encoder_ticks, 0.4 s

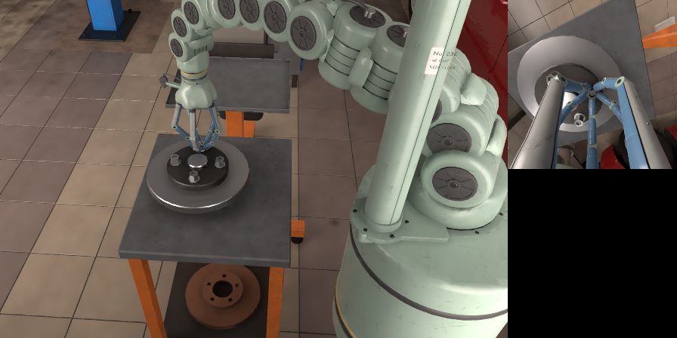R joints -65 26 10 9 -4 22 124, 407 470 100, 0 1 -100, 23 -97 0, 15, tips 0 -14 191, 12 -4 191, 8 11 192, -8 11 191, -14 -5 191. Torso joints 280. Camera -503 277 870, 73 4 -68, 7 -100 0
1314,2343,2157,2146,2000,2300,3460,15,0,-14,191,12,-4,191,8,11,192,-8,11,191,-14,-5,191,280

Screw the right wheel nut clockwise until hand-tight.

1314,2343,2157,2147,2000,2300,3458,0,0,-2,186,-3,2,184,-2,-4,184,4,-3,184,3,2,184,280
